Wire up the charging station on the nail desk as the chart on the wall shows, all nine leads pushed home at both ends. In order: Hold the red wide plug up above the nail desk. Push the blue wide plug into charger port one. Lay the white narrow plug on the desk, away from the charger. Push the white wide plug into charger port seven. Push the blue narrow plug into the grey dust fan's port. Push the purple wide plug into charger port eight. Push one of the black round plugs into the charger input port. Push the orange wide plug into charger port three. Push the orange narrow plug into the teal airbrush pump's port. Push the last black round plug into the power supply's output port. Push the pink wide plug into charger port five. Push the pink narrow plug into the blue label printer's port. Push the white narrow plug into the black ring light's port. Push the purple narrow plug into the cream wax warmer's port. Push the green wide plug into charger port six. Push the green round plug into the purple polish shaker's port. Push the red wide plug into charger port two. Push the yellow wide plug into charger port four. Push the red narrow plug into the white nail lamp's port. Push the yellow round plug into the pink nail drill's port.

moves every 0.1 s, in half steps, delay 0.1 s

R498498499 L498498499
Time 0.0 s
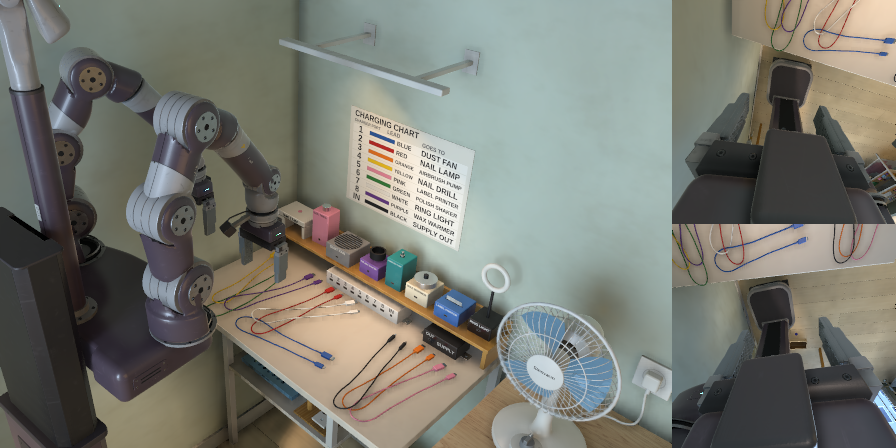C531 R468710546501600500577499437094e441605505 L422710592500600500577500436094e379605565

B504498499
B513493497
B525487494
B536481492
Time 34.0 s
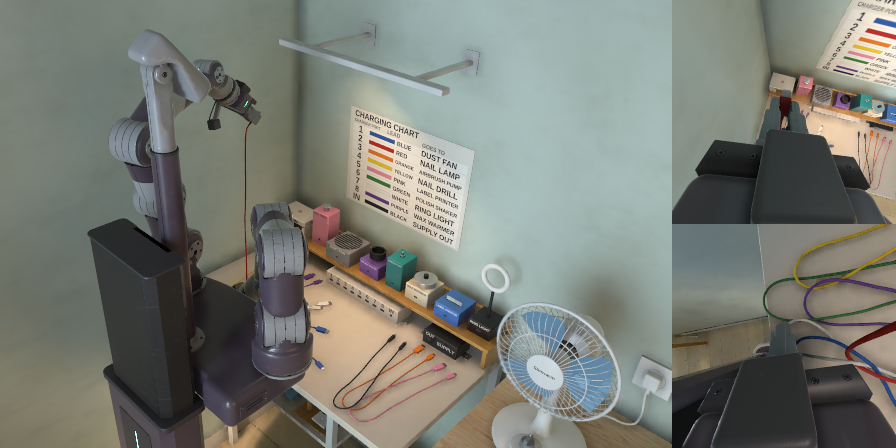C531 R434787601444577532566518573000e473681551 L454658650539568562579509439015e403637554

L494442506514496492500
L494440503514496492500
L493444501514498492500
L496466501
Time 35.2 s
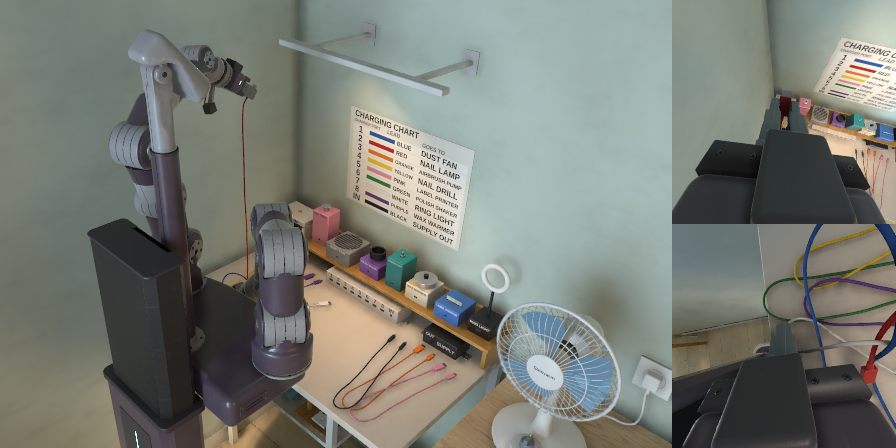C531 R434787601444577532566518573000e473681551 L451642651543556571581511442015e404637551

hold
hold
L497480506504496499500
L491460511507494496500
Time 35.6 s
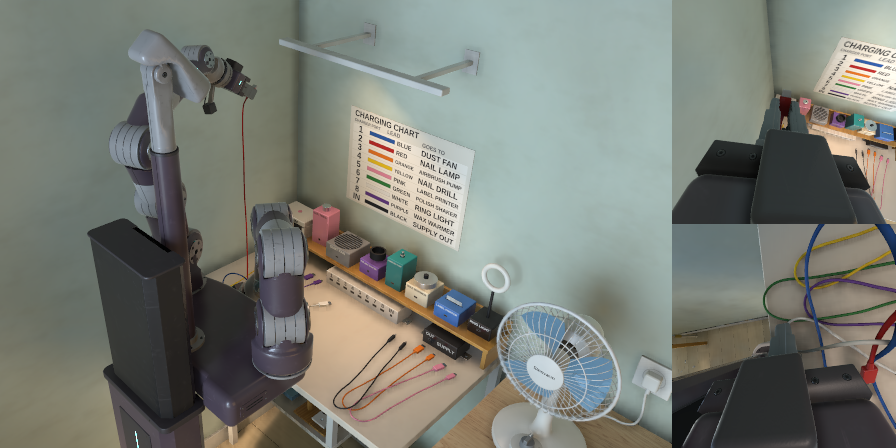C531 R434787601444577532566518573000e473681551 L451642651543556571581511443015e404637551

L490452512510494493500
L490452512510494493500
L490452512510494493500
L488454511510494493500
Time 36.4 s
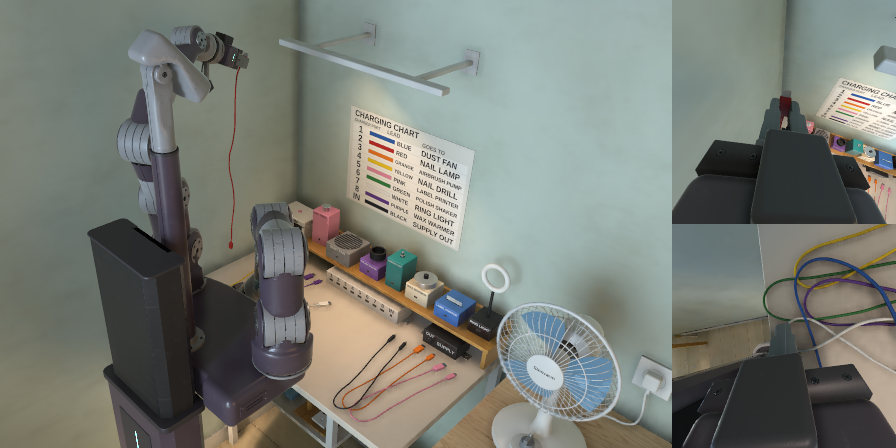C531 R434787601444577532566518573000e473681551 L446623656541542581587510451015e407637554

hold
hold
hold
hold
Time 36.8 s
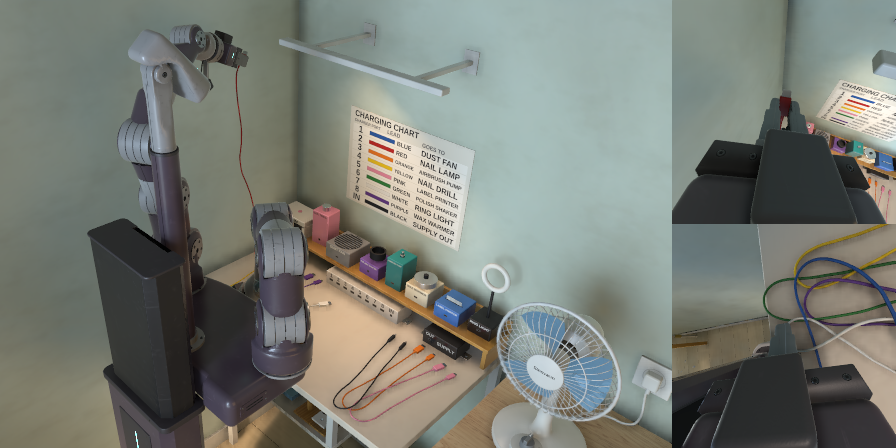C531 R434787601444577532566518573000e473681551 L446623657540542581587510452015e407637554

hold
hold
hold
hold
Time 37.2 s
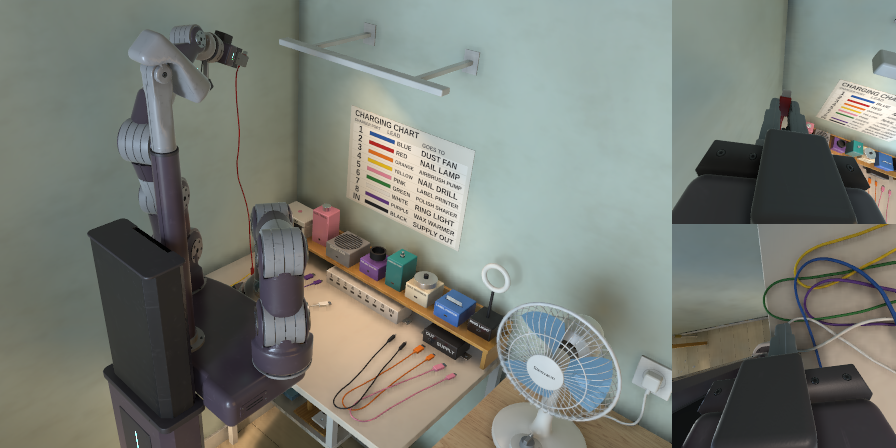C531 R434787601444577532566518573000e473681551 L446623657540542581587510452015e407637554

hold
hold
hold
hold
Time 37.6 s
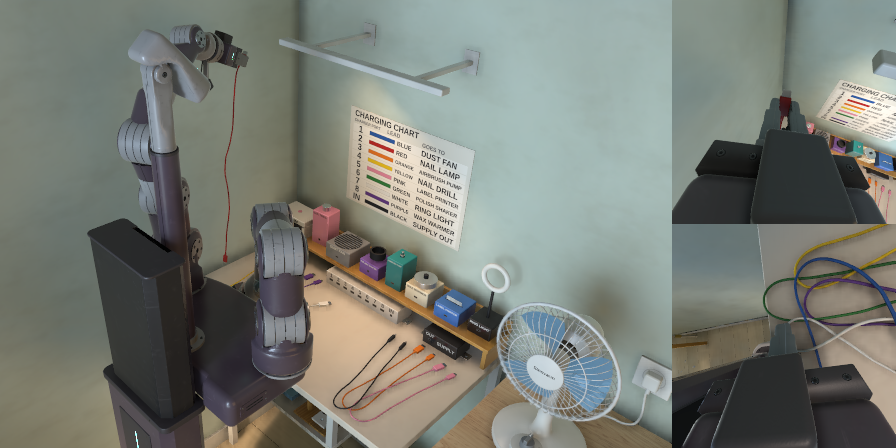C531 R434787601444577532566518573000e473681551 L446623657540542581587510452015e407637554

hold
hold
hold
hold
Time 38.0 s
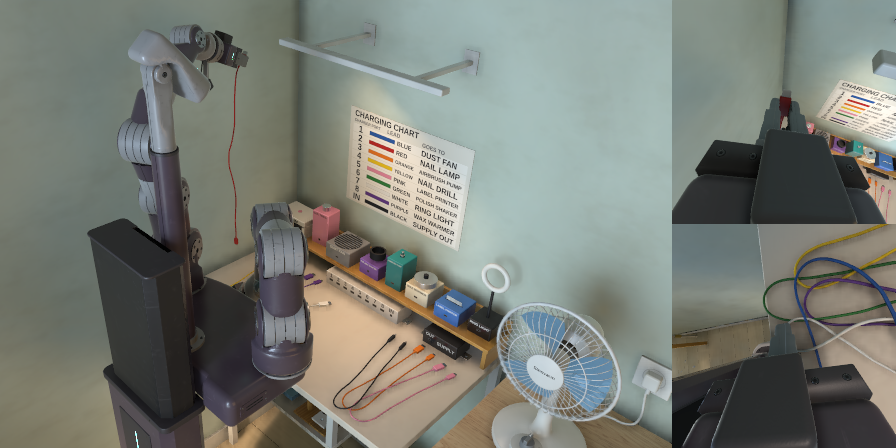C531 R434787601444577532566518573000e473681551 L446623657540542581587510452015e407637554

hold
hold
hold
hold
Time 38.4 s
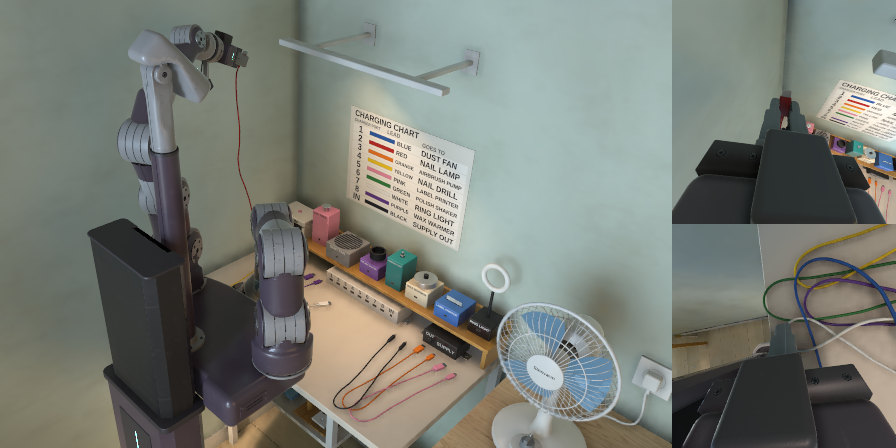C531 R434787601444577532566518573000e473681551 L446623657540542581587510452015e407637554

hold
hold
hold
hold
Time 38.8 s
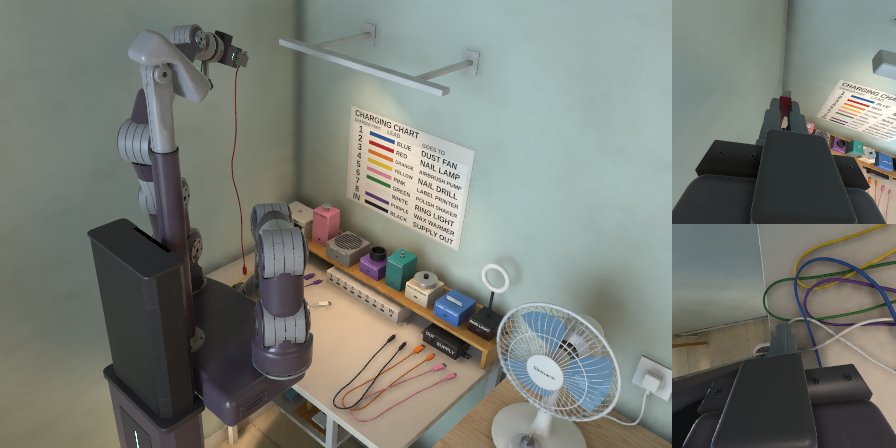C531 R434787601444577532566518573000e473681551 L446623657540542581587510452015e407637554

hold
hold
hold
hold
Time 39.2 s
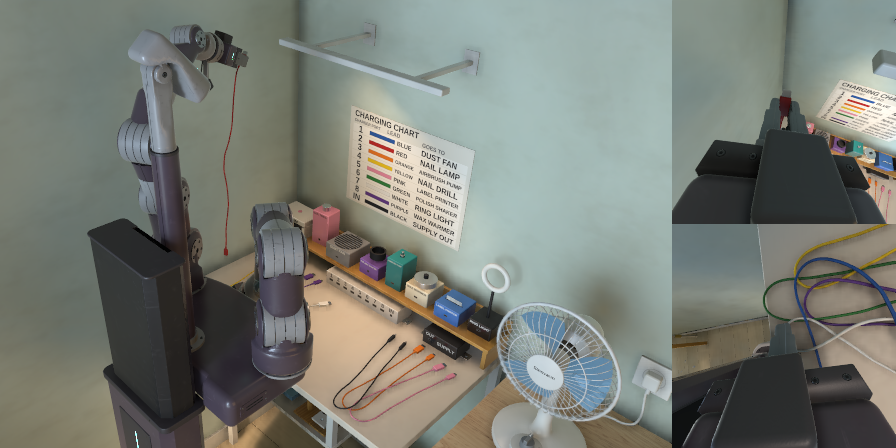C531 R434787601444577532566518573000e473681551 L446623657540542581587510452015e407637554

hold
hold
hold
hold
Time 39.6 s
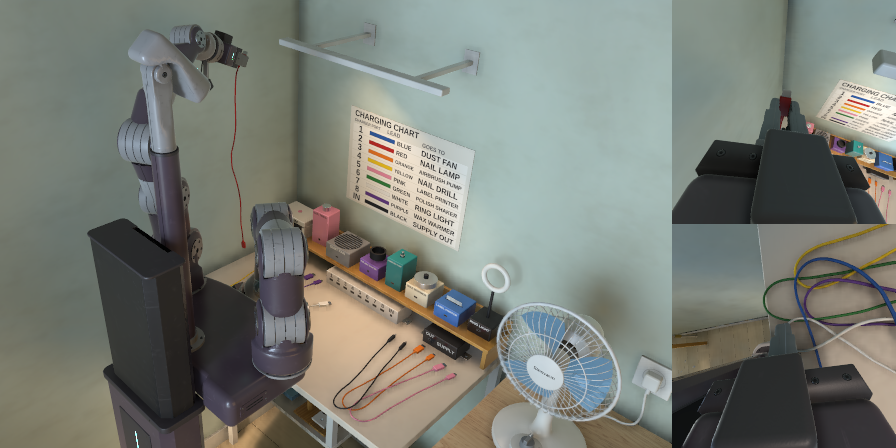C531 R434787601444577532566518573000e473681551 L446623657540542581587510452015e407637554

hold
hold
hold
hold
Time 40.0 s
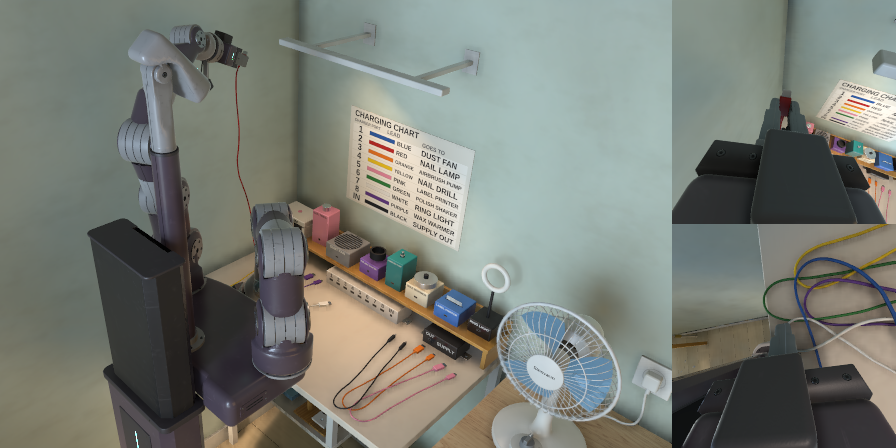C531 R434787601444577532566518573000e473681551 L446623657540542581587510452015e407637554

hold
hold
hold
hold
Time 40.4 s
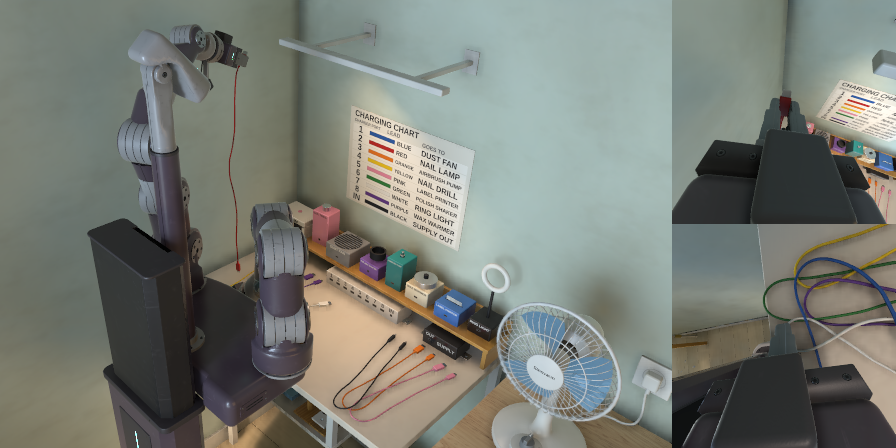C531 R434787601444577532566518573000e473681551 L446623657540542581587510452015e407637554

hold
hold
hold
hold
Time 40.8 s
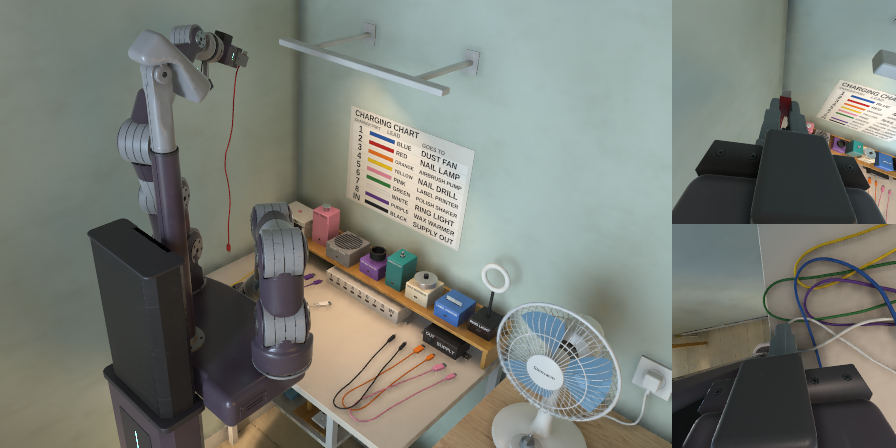C531 R434787601444577532566518573000e473681551 L446623657540542581587510452015e407637554

hold
hold
hold
hold
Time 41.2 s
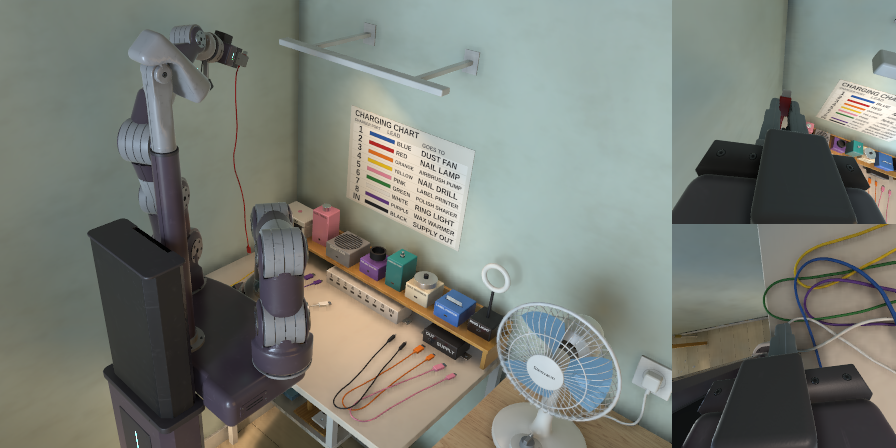C531 R434787601444577532566518573000e473681551 L446623657540542581587510452015e407637554

hold
hold
hold
hold
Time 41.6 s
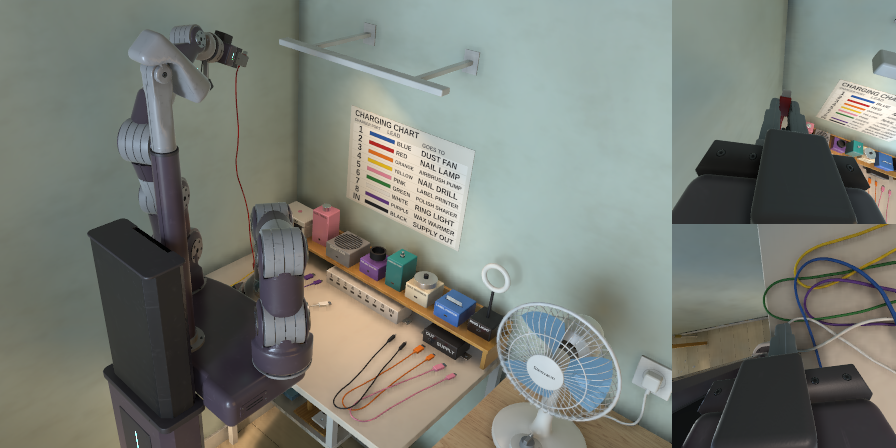C531 R434787601444577532566518573000e473681551 L446623657540542581587510452015e407637554

hold
hold
hold
hold
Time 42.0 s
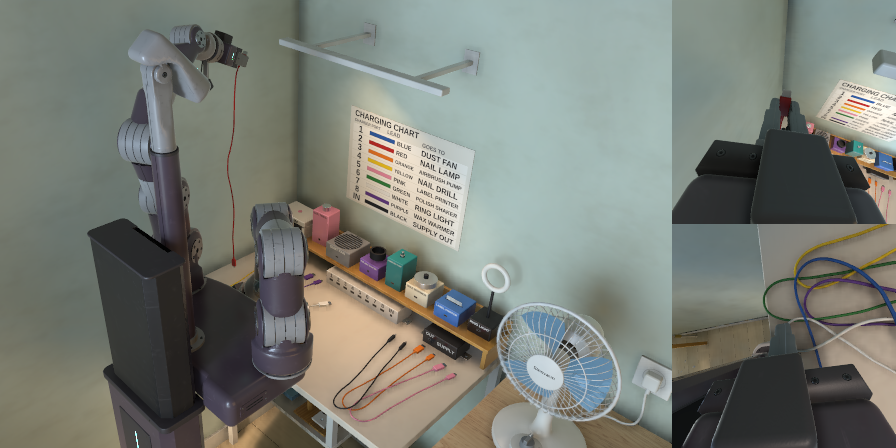C531 R434787601444577532566518573000e473681551 L446623657540542581587510452015e407637554

hold
hold
hold
hold
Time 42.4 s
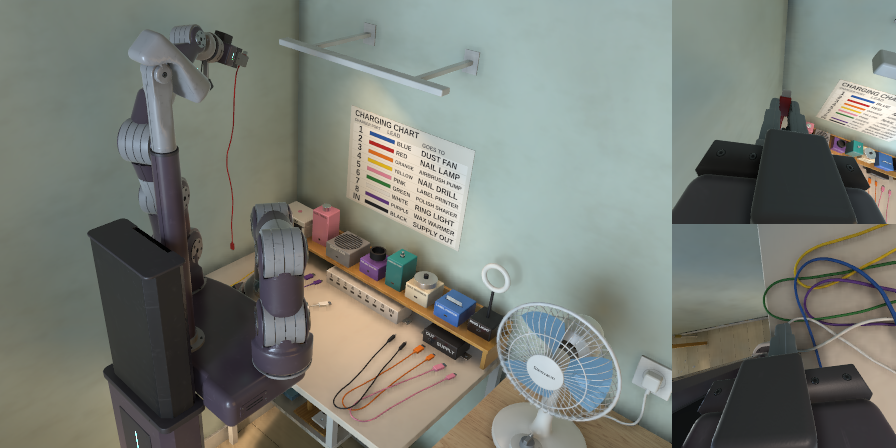C531 R434787601444577532566518573000e473681551 L446623657540542581587510452015e407637554

hold
hold
hold
hold
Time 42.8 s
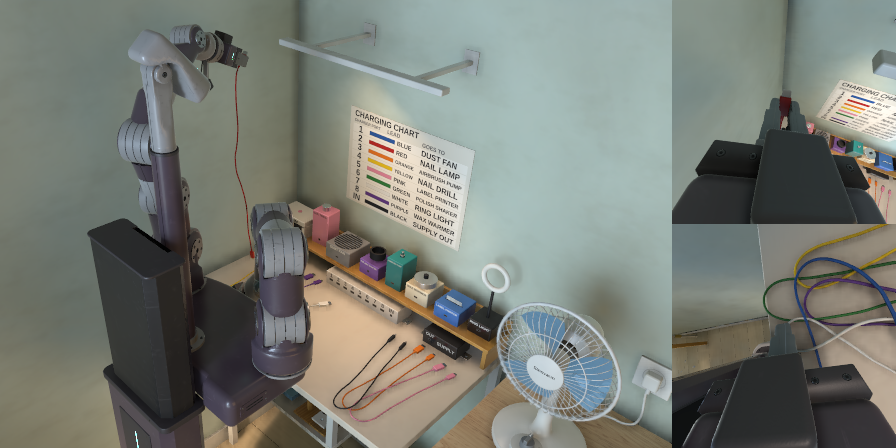C531 R434787601444577532566518573000e473681551 L446623657540542581587510452015e407637554

hold
hold
hold
hold
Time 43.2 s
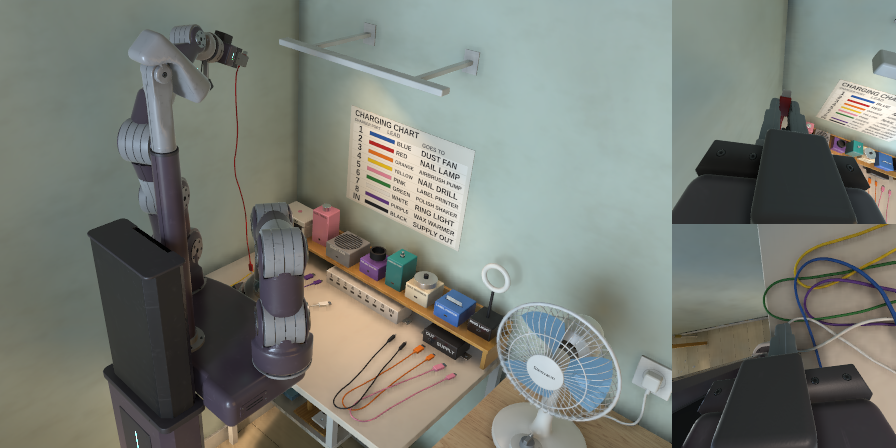C531 R434787601444577532566518573000e473681551 L446623657540542581587510452015e407637554

hold
hold
hold
hold
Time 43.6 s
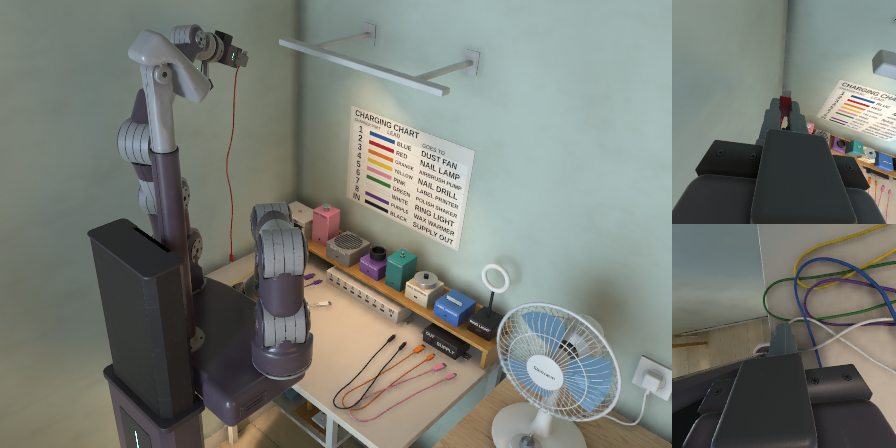C531 R434787601444577532566518573000e473681551 L446623657540542581587510452015e407637554

hold
hold
hold
hold
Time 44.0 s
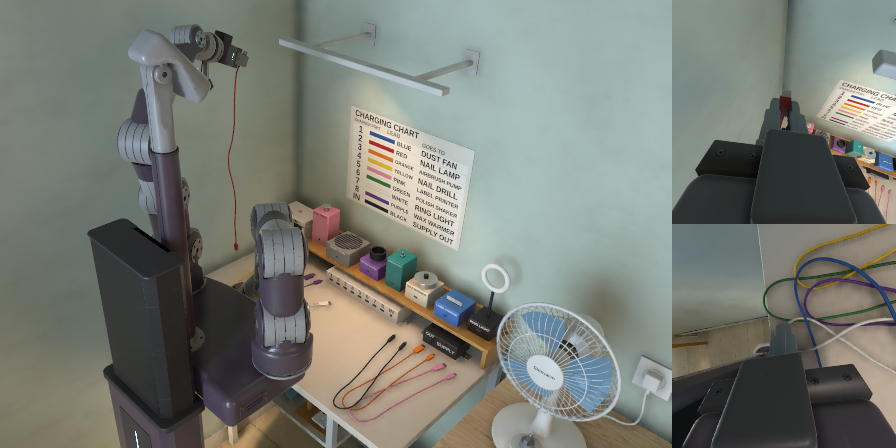C531 R434787601444577532566518573000e473681551 L446623657540542581587510452015e407637554

hold
hold
hold
hold
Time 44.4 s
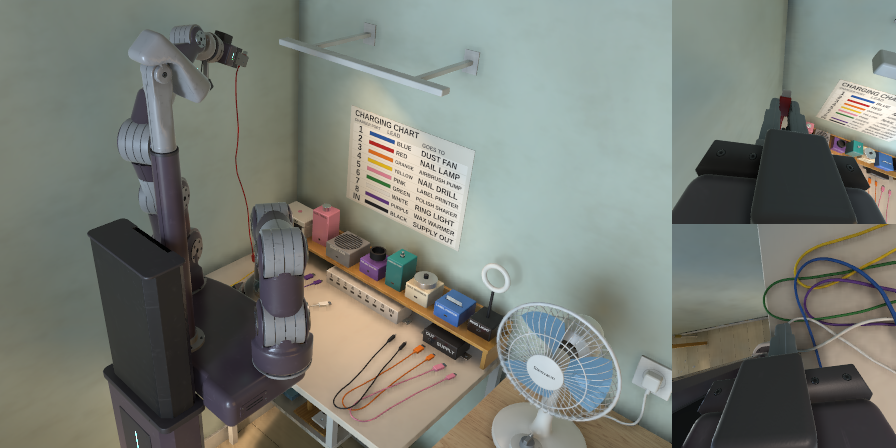C531 R434787601444577532566518573000e473681551 L446623657540542581587510452015e407637554

hold
hold
hold
hold
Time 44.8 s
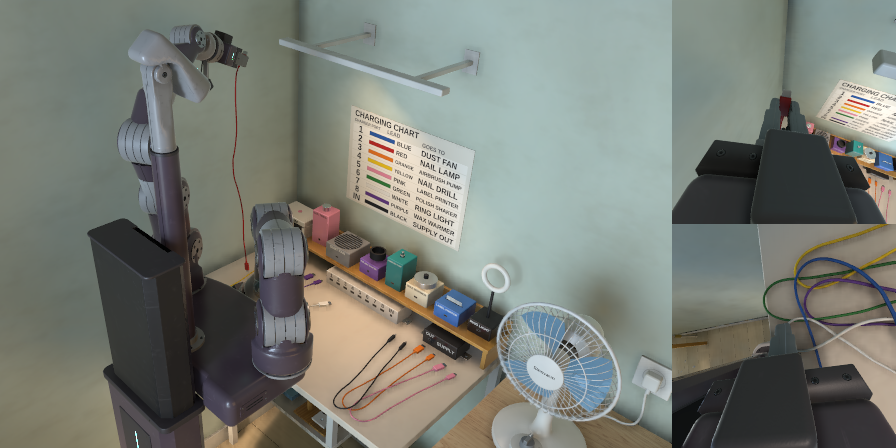C531 R434787601444577532566518573000e473681551 L446623657540542581587510452015e407637554

hold
hold
hold
hold
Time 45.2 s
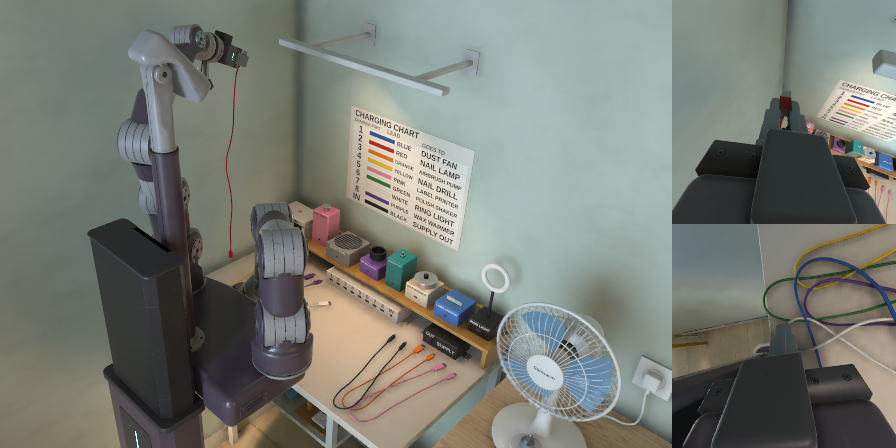C531 R434787601444577532566518573000e473681551 L446623657540542581587510452015e407637554

hold
hold
hold
hold
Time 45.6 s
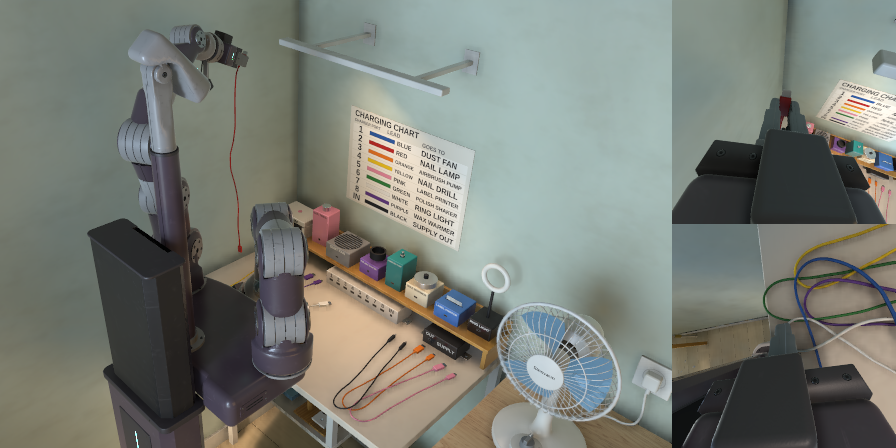C531 R434787601444577532566518573000e473681551 L446623657540542581587510452015e407637554

hold
hold
hold
hold
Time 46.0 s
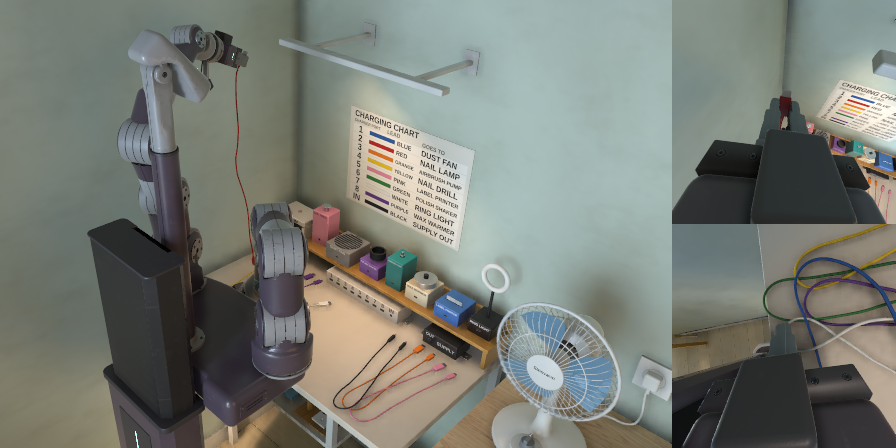C531 R434787601444577532566518573000e473681551 L446623657540542581587510452015e407637554

hold
hold
hold
hold
